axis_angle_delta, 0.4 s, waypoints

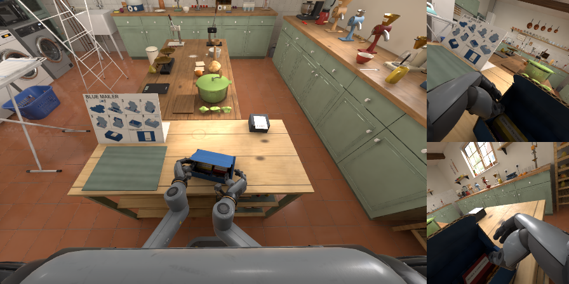R 428 -94 868, 83 21 -52, 25 -97 1, 30, tips 17 24 123, 26 69 125, 6 71 124, -13 42 60. L 494 102 870, 65 -57 -51, -66 -75 0, 1, tips 17 -38 124, 24 -57 126, 6 -54 125, -14 -43 57. Head -1 52. Camera 125 -1 1502, 62 -1 -78, -1 -100 0

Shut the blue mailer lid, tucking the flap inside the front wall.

right position: -2.9 -1.0 0.4; rotation: 0.08 0.86 0.51 8.3; gripper: 4.0; thumb: -0.1 -0.6 0.0; index: 0.0 0.6 0.0; middle: 0.0 0.4 0.0; ring: 0.0 -0.1 0.6
left position: 0.0 -0.1 -0.4; rotation: -0.05 0.70 -0.71 0.9; gripper: 0.0; thumb: 0.2 -1.3 -0.4; index: -0.1 1.1 -0.4; middle: 0.0 0.5 -0.2; ring: 0.0 0.0 0.0
